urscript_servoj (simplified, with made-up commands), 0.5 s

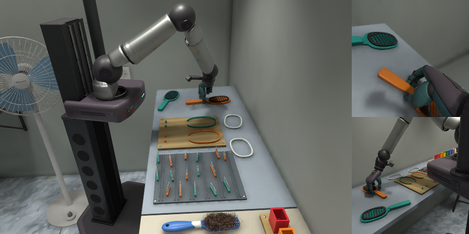R joints -18 60 30 94 27 24 -103, 368 403 8, 0 0 -100, -35 94 0, 19, tips 15 30 124, 23 63 125, 6 63 125, -10 40 58, -21 40 53. Torso joints 687. Base. Camera 604 -876 647, -26 83 -49, 96 27 -6
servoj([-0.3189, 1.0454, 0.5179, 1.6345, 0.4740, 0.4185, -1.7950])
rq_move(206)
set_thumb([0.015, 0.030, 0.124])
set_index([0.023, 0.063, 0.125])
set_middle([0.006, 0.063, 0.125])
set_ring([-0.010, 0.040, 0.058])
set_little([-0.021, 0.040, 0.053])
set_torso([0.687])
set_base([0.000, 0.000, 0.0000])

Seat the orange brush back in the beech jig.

servoj([-0.2447, 0.8677, 0.5438, 1.7408, 0.4765, 0.4951, -1.7547])
rq_move(245)
set_thumb([0.017, 0.050, 0.117])
set_index([0.022, 0.053, 0.121])
set_middle([0.006, 0.053, 0.121])
set_ring([-0.010, 0.041, 0.057])
set_little([-0.021, 0.041, 0.051])
